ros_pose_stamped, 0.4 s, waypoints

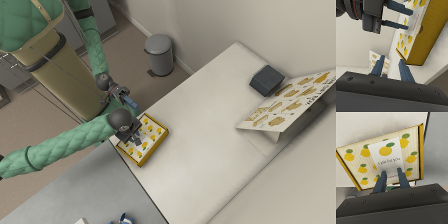R 594 -84 93, 0 0 -100, -5 -100 0, 30. L 518 30 127, 98 -5 -18, -18 1 -98, 40. Base. Camera 961 -180 967, -32 30 -90, 81 58 -10
right_pose: {position: {x: 0.5942, y: -0.0838, z: 0.0928}, orientation: {x: 1.000, y: -0.027, z: 0.000, w: 0.001}}
right_gripper: {position: 0.0298}
left_pose: {position: {x: 0.5183, y: 0.0303, z: 0.1275}, orientation: {x: -0.528, y: 0.556, z: -0.464, w: 0.444}}
left_gripper: {position: 0.0396}
base: {forward: 0.0000, left: 0.0000, turn_left: 0.000}

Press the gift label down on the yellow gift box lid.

right_pose: {position: {x: 0.5742, y: -0.0834, z: 0.0837}, orientation: {x: 1.000, y: -0.026, z: 0.000, w: 0.001}}
left_pose: {position: {x: 0.5173, y: 0.0303, z: 0.1280}, orientation: {x: -0.528, y: 0.555, z: -0.464, w: 0.444}}
